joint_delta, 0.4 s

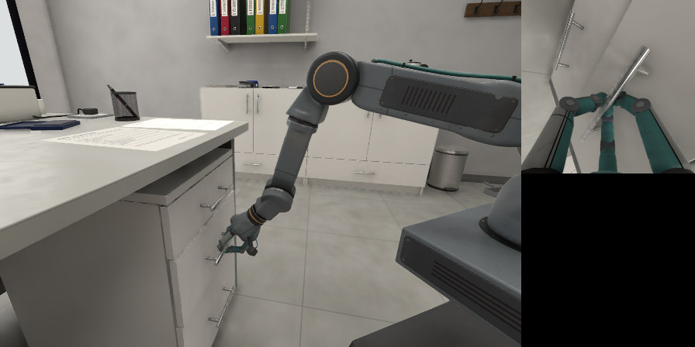R joints -39 71 94 -16 -30 17, 547 447 63, 37 52 -76, 44 63 64, 0, tips 0 -9 145, 5 2 144, -5 2 145. Torso joints 228. Camera -91 606 528, 87 -38 -33, -39 -92 1

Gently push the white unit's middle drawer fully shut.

R498501490491514506529t500520486i475486477m526486476
